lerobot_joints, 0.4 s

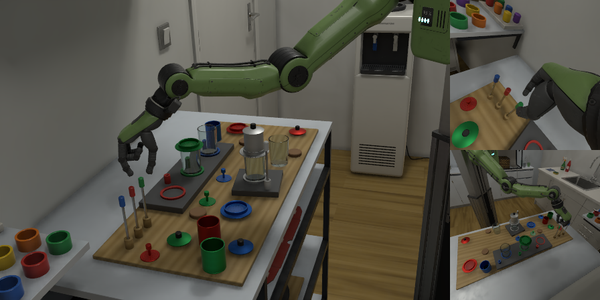R joints 50 10 50 -64 20, 735 -270 170, 3 10 -99, 92 -40 -1, 16, tips 15 25 124, 15 69 126, 6 44 74, -10 40 66. Torso joints 845. Base. Camera 1030 789 709, -40 -81 -42, -88 47 -6
{"j1.pos": 49.5, "j2.pos": 9.6, "j3.pos": 50.1, "j4.pos": -63.6, "j5.pos": 20.3, "grip.pos": 16, "thumb_x.pos": 14.9, "thumb_y.pos": 25.4, "thumb_z.pos": 124.5, "index_x.pos": 15.4, "index_y.pos": 68.8, "index_z.pos": 125.7, "middle_x.pos": 6.5, "middle_y.pos": 43.6, "middle_z.pos": 74.4, "ring_x.pos": -9.7, "ring_y.pos": 40.0, "ring_z.pos": 66.4, "t1.pos": 845.0, "forward.pos": 0.0, "left.pos": 0.0, "turn_left.pos": 0.0}

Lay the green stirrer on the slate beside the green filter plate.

{"j1.pos": 49.6, "j2.pos": 9.8, "j3.pos": 48.7, "j4.pos": -62.2, "j5.pos": 20.3, "grip.pos": 16, "thumb_x.pos": 14.9, "thumb_y.pos": 25.8, "thumb_z.pos": 125.0, "index_x.pos": 15.4, "index_y.pos": 68.7, "index_z.pos": 125.7, "middle_x.pos": 6.5, "middle_y.pos": 43.7, "middle_z.pos": 74.6, "ring_x.pos": -9.7, "ring_y.pos": 40.0, "ring_z.pos": 66.5, "t1.pos": 845.0, "forward.pos": -0.3, "left.pos": 0.0, "turn_left.pos": 0.0}
